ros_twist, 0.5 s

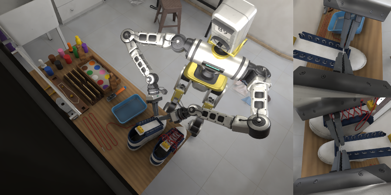R 386 -166 875, 62 51 -59, 76 -22 61, 3. L 397 -124 877, 32 -67 -66, -76 23 -61, 3. Base. Camera 823 -51 1859, -45 -19 -87, -48 88 5

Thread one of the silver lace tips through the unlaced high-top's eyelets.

right_twist: {linear: {x: 0.000, y: 0.000, z: 0.000}, angular: {x: 0.00, y: 0.00, z: 0.00}}
right_gripper: {position: 0.000}
left_twist: {linear: {x: 0.000, y: 0.000, z: 0.000}, angular: {x: 0.00, y: 0.00, z: 0.00}}
left_gripper: {position: 0.034}
cmd_vel: {linear: {x: 0.000, y: 0.000}, angular: {z: 0.000}}
